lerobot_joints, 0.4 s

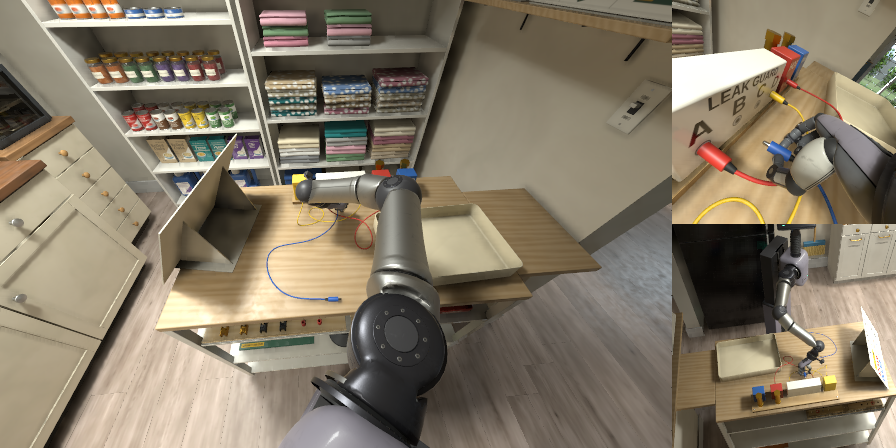R joints 91 76 62 78 57 86 -18, 401 -581 885, 26 -34 -91, -80 -60 0, 4, tips 14 27 90, 15 48 92, 6 38 53, -9 36 47. Torso joints 803. Base. Head -58 49. Camera 91 -70 1473, 34 -56 -75, -85 -52 0
{"j1.pos": 91.3, "j2.pos": 76.2, "j3.pos": 62.3, "j4.pos": 77.8, "j5.pos": 57.0, "j6.pos": 86.2, "j7.pos": -17.9, "grip.pos": 5, "thumb_x.pos": 14.4, "thumb_y.pos": 26.7, "thumb_z.pos": 90.4, "index_x.pos": 15.3, "index_y.pos": 47.9, "index_z.pos": 92.1, "middle_x.pos": 5.8, "middle_y.pos": 38.1, "middle_z.pos": 52.8, "ring_x.pos": -8.6, "ring_y.pos": 35.9, "ring_z.pos": 46.5, "t1.pos": 802.8, "forward.pos": 0.0, "left.pos": 0.0, "turn_left.pos": 0.0, "pan.pos": -58.4, "tilt.pos": 48.8}

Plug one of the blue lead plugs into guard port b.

{"j1.pos": 91.2, "j2.pos": 75.5, "j3.pos": 62.3, "j4.pos": 76.2, "j5.pos": 57.2, "j6.pos": 85.8, "j7.pos": -18.0, "grip.pos": 0, "thumb_x.pos": 14.8, "thumb_y.pos": 32.3, "thumb_z.pos": 88.1, "index_x.pos": 16.1, "index_y.pos": 42.0, "index_z.pos": 89.1, "middle_x.pos": 5.8, "middle_y.pos": 38.2, "middle_z.pos": 52.7, "ring_x.pos": -8.6, "ring_y.pos": 35.9, "ring_z.pos": 47.7, "t1.pos": 802.8, "forward.pos": 0.0, "left.pos": -0.1, "turn_left.pos": 0.0, "pan.pos": -58.4, "tilt.pos": 48.8}
